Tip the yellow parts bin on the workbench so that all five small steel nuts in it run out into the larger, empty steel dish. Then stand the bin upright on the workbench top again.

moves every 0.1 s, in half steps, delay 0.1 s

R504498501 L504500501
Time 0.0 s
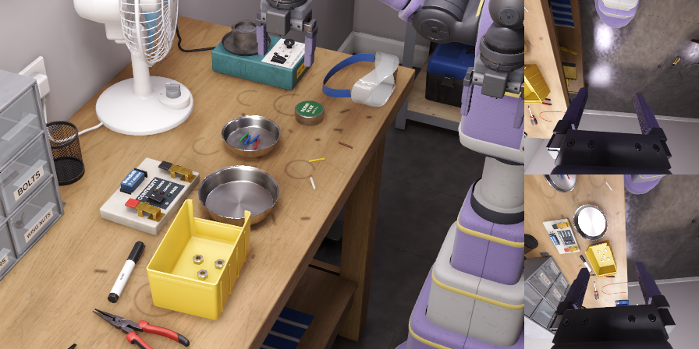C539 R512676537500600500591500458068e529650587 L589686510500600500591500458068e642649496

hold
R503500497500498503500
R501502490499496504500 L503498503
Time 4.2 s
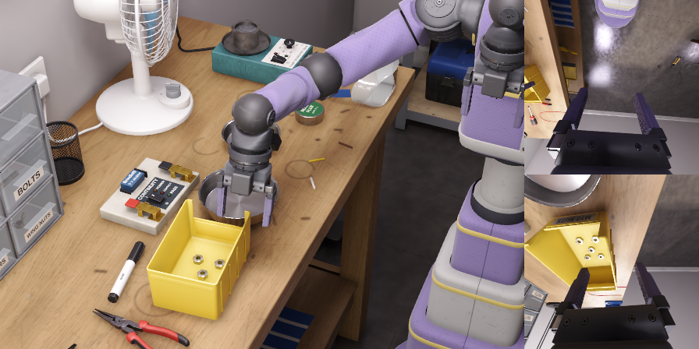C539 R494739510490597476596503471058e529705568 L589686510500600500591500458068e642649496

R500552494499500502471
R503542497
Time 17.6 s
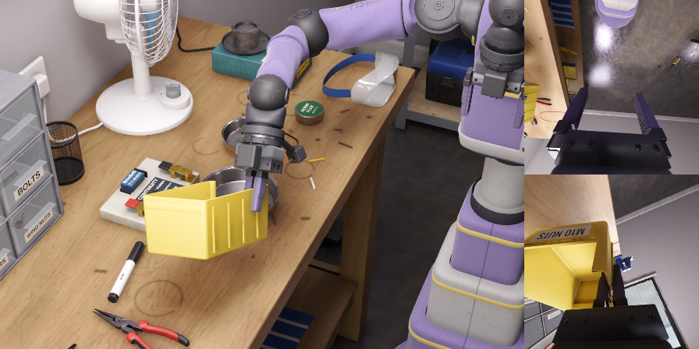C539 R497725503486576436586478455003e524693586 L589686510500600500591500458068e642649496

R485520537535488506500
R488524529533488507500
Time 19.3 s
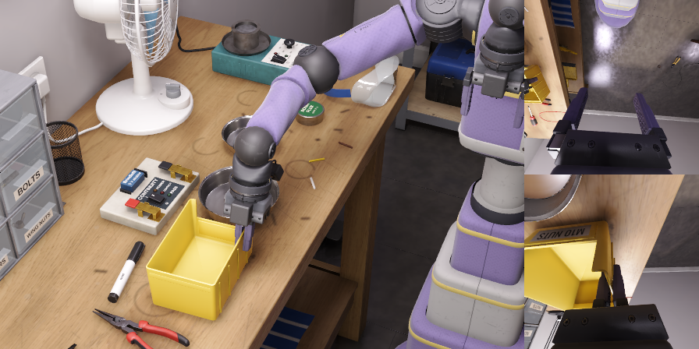C539 R494751508488597477594503466015e527700568 L589686510500600500591500458068e642649496

R505496504498500499540
R506482505500500500540
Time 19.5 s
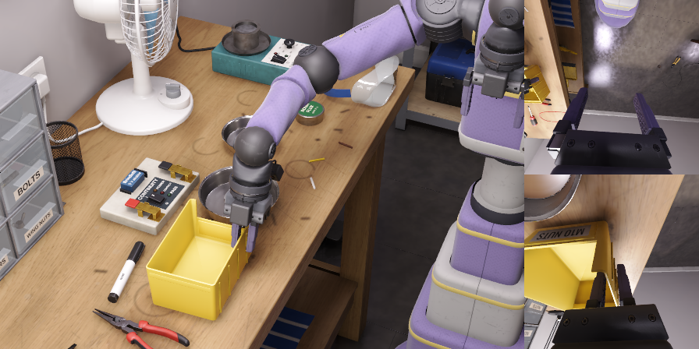C539 R494751508488597477594503466023e527700569 L589686510500600500591500458068e642649496

R505464507500500500538
R506446508
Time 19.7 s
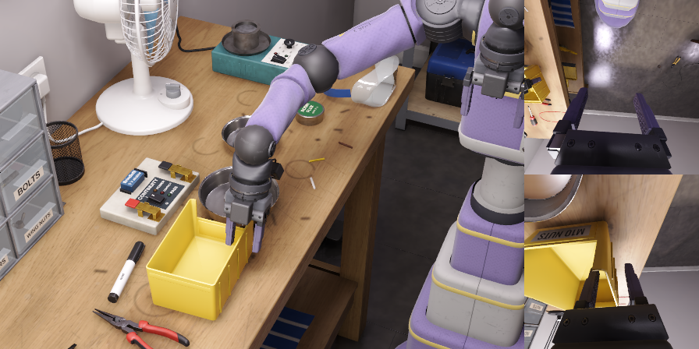C539 R494749508488597477594503466052e526699570 L589686510500600500591500458068e642649496

R508434509
R508428512
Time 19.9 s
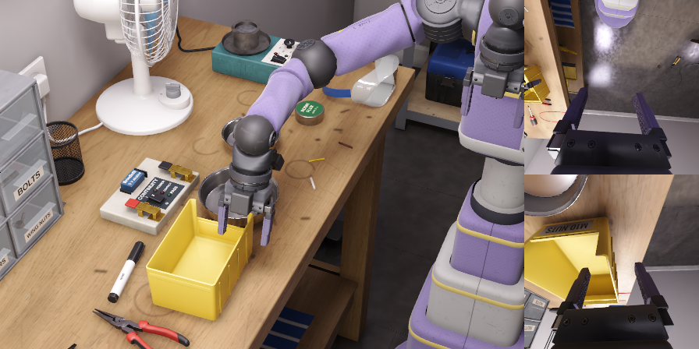C539 R495742509489597476594503466068e525696571 L589686510500600500591500458068e642649496

R508428512
R508438509
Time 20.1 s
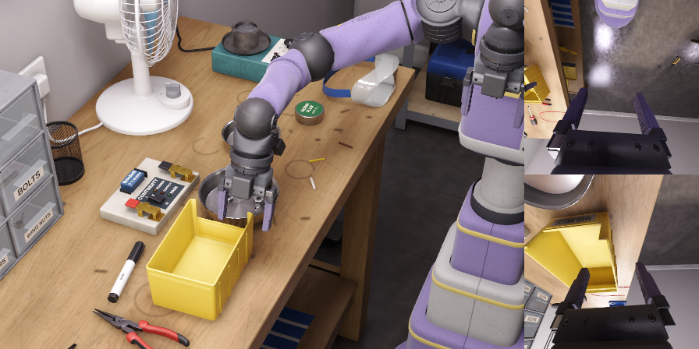C539 R495735510489596476594503466068e524694573 L589686510500600500591500458068e642649496

R506450505
R505472504
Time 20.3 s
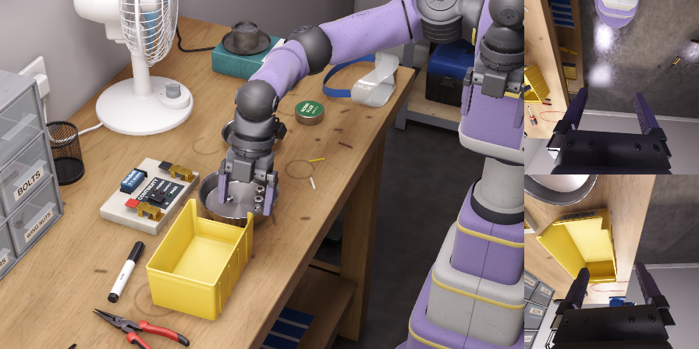C539 R495728511489596476594503466068e524692573 L589686510500600500591500458068e642649496

hold
hold
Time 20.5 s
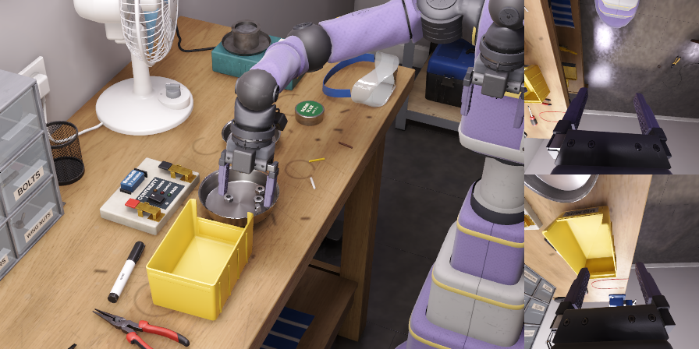C539 R495726511489597476594503466068e524691573 L589686510500600500591500458068e642649496

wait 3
R506498502
hold
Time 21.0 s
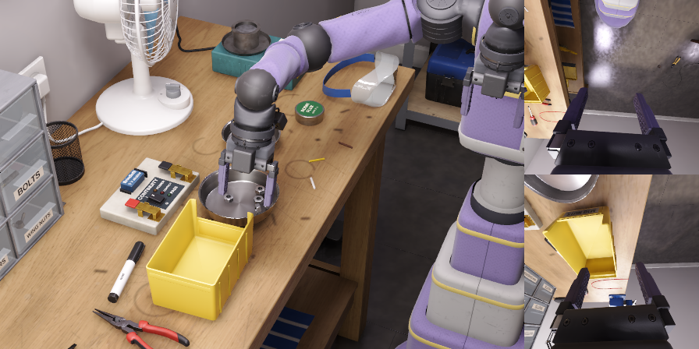C539 R495726511489597476594503466068e524692573 L589686510500600500591500458068e642649496

hold
hold
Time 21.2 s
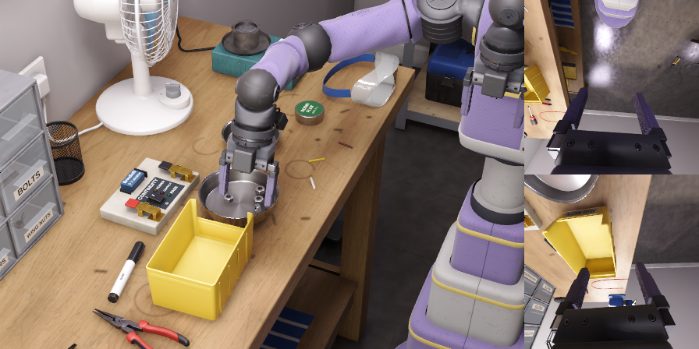C539 R496726511489597476594503466068e524692573 L589686510500600500591500458068e642649496

hold
hold
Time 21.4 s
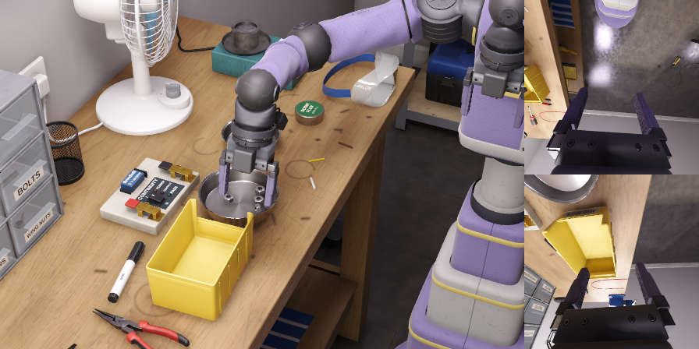C539 R496726511489597476594503466068e524692573 L589686510500600500591500458068e642649496

hold
hold
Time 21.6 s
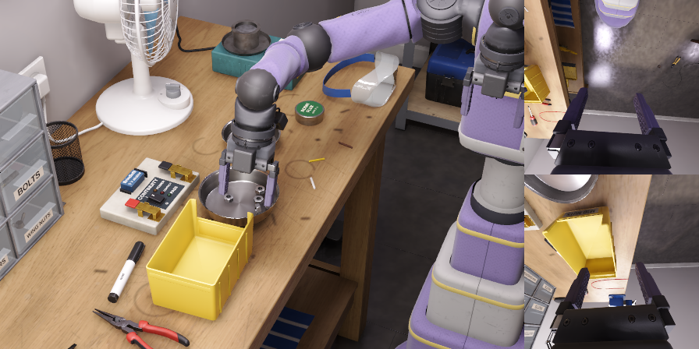C539 R496726511489597476594503466068e524692573 L589686510500600500591500458068e642649496

hold
hold
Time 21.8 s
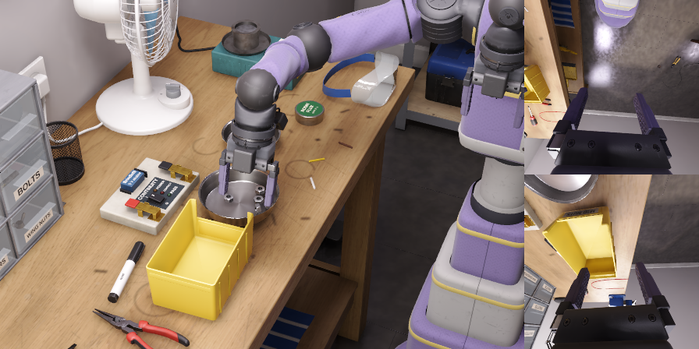C539 R496726511489597476594503466068e524692573 L589686510500600500591500458068e642649496

done
